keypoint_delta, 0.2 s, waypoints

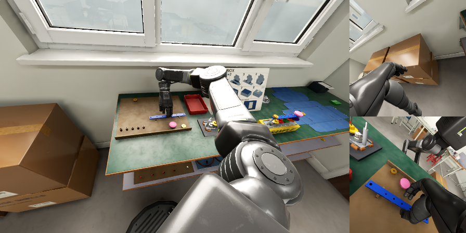R 11 513 503, 0 100 -1, 22 -1 -98, 31, tips 15 24 124, 23 69 126, 6 69 125, -10 40 66, -21 39 60. L -446 311 15, 0 100 0, 71 0 -70, 96, tips 15 12 123, 21 -106 124, 4 -106 125, -13 -107 122, -28 -104 102. Base. Head -46 41. Camera 558, 8 73 68, 99 -10 0

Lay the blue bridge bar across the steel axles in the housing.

R503513497500500498498500507t500500500i500500500m500499500r500500501l500500500 L500500500 B500500500
